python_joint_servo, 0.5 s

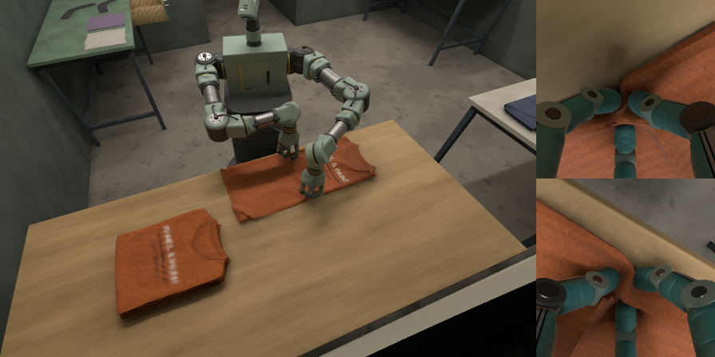R joints 84 -3 -90 101 -133 112 143, 364 111 18, 1 1 -100, -25 97 0, 19, tips 0 -14 147, 12 7 147, -21 12 147. L joints 95 26 -105 75 -111 93 -55, 588 170 18, 0 0 -100, 26 -97 0, 15, tips 0 11 147, 11 -7 147, -20 -12 147. Torso joints 262. Base. Camera 1164 -39 893, -61 4 -79, 10 99 -2
right.servo_j([1.462, -0.054, -1.564, 1.770, -2.322, 1.953, 2.499])
right.gripper.move(0.019)
right.move_thumb(0.000, -0.014, 0.147)
right.move_index(0.012, 0.007, 0.147)
right.move_middle(-0.021, 0.012, 0.147)
left.servo_j([1.650, 0.458, -1.836, 1.314, -1.933, 1.631, -0.959])
left.gripper.move(0.015)
left.move_thumb(0.000, 0.011, 0.147)
left.move_index(0.011, -0.007, 0.147)
left.move_middle(-0.020, -0.012, 0.147)
torso.move(0.262)
base.move(0.000, 0.000, 0.000)

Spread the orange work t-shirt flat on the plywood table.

right.servo_j([1.455, -0.054, -1.567, 1.767, -2.322, 1.950, 2.498])
right.gripper.move(0.001)
right.move_thumb(0.000, -0.015, 0.146)
right.move_index(0.002, 0.001, 0.147)
right.move_middle(-0.020, 0.011, 0.147)
left.servo_j([1.646, 0.459, -1.838, 1.313, -1.936, 1.627, -0.958])
left.gripper.move(0.000)
left.move_thumb(0.000, 0.010, 0.146)
left.move_index(0.002, -0.002, 0.146)
left.move_middle(-0.020, -0.011, 0.147)
